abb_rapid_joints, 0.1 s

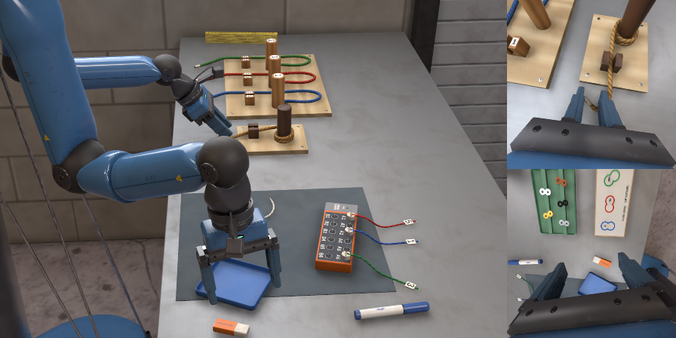R joints 46 7 109 0 -108 -138, 367 -512 996, 10 -10 -99, -99 -4 -10, 94. L joints 1 -15 101 3 -48 167, 477 215 870, 62 -3 -79, -15 -99 -8, 28. Torso joints 801. Base. Camera 190 -1369 1769, 19 82 -54, 97 -23 -1
T_ROB_R: MoveAbsJ [46.1,6.8,109.5,0.2,-108.3,-137.9], vmax, fine, tool0;
T_ROB_R: g_MoveTo 94.0;
T_ROB_L: MoveAbsJ [1.4,-14.5,100.5,3.4,-47.9,167.2], vmax, fine, tool0;
T_ROB_L: g_MoveTo 28.1;
Set_torso [801.2];
Set_base [0.0,0.0,0.0];

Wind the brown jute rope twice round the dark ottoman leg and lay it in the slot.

T_ROB_L: MoveAbsJ [1.4,-14.9,103.5,3.2,-50.5,167.4], vmax, fine, tool0;
T_ROB_L: g_MoveTo 47.1;
Set_base [0.1,-0.1,0.0];
